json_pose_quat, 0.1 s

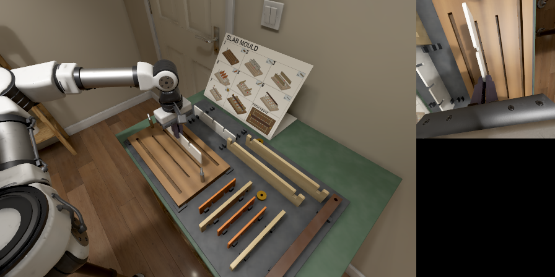R 615 200 106, 0 0 -100, -100 0 0, 4. Base. Camera 412 -240 596, 40 53 -74, 77 -64 -4
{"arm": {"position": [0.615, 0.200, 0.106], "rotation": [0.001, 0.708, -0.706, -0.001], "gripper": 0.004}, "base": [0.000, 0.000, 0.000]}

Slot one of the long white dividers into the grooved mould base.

{"arm": {"position": [0.614, 0.200, 0.093], "gripper": 0.000}}
